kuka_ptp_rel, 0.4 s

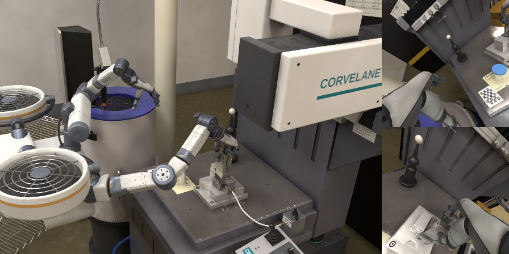R joints 100 30 -54 54 61 -91 16, 606 -227 204, 1 4 -100, 100 2 1, 34, tips 14 21 124, 22 60 123, 7 81 126, -11 43 56, -22 41 51. L joints 130 43 -77 89 92 -105 47, 432 170 302, 0 0 -100, -100 0 0, 96, tips 15 12 123, 21 -106 124, 4 -106 125, -13 -107 122, -28 -104 102. Torso joints 461. Camera -275 -1460 1118, 45 77 -46, 87 -49 4

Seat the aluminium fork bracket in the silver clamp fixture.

R: PTP_REL {A1 -2.95, A2 1.49, A3 0.20, A4 3.63, A5 -0.22, A6 1.06, A7 1.66}
R: GRIP(18.8)
